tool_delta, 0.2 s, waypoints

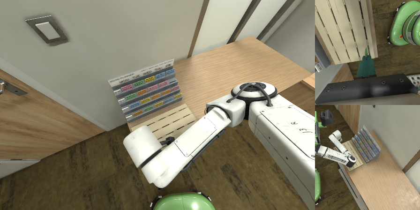R -39 505 37, 0 100 0, 44 0 -90, 1. Base. Head -4 62. Camera 596, 0 88 47, 100 0 0

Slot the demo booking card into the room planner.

R518481457500500500499 B500500500 E500500
